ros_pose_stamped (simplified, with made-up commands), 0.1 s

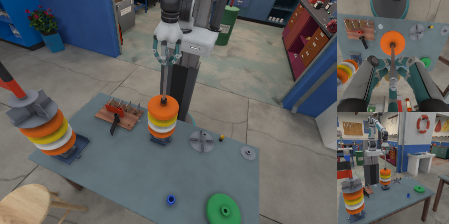R 452 76 579, -1 1 -100, 76 65 0, 25, tips 0 -21 146, 20 -6 146, 12 16 146, -12 17 147, -20 -6 147. Base. Camera 1009 274 913, -65 -19 -74, -37 93 8
pose: {position: {x: 0.4520, y: 0.0757, z: 0.5788}, orientation: {x: -0.419, y: -0.908, z: -0.002, w: 0.005}}
gripper: {position: 0.0255}
thumb: {thumb_x: 0.0000, thumb_y: -0.0205, thumb_z: 0.1465}
index: {index_x: 0.0195, index_y: -0.0064, index_z: 0.1461}
middle: {middle_x: 0.0121, middle_y: 0.0164, middle_z: 0.1464}
ring: {ring_x: -0.0124, ring_y: 0.0173, ring_z: 0.1467}
little: {little_x: -0.0200, little_y: -0.0062, little_z: 0.1468}
base: {forward: 0.0000, left: 0.0000, turn_left: 0.000}

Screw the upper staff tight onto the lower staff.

pose: {position: {x: 0.4518, y: 0.0761, z: 0.5786}, orientation: {x: -0.196, y: -0.981, z: 0.001, w: 0.006}}
thumb: {thumb_x: 0.0000, thumb_y: -0.0203, thumb_z: 0.1462}
index: {index_x: 0.0192, index_y: -0.0062, index_z: 0.1459}
middle: {middle_x: 0.0116, middle_y: 0.0164, middle_z: 0.1460}
ring: {ring_x: -0.0124, ring_y: 0.0171, ring_z: 0.1468}
little: {little_x: -0.0203, little_y: -0.0065, little_z: 0.1461}
base: {forward: -0.0001, left: 0.0001, turn_left: 0.000}
